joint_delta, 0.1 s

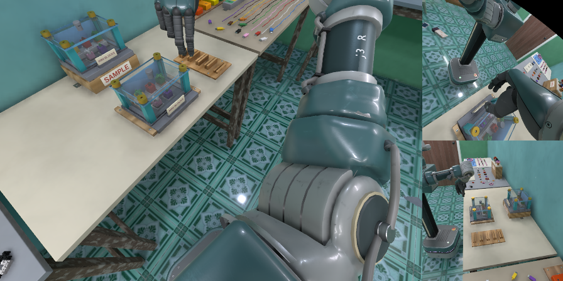R joints 129 55 -119 78 146 -110 -105, 454 -284 229, 1 0 -100, -68 73 0, 32, tips 14 23 124, 23 70 126, 6 70 125, -10 40 66, -21 39 59. Torso joints 526. Base. Head -41 57. Camera 105 -50 454, 41 -36 -84, -65 -76 0

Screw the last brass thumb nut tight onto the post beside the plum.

R502503502505503499506501t500500500i500500500m500499500r500500500l501500500 B500500500
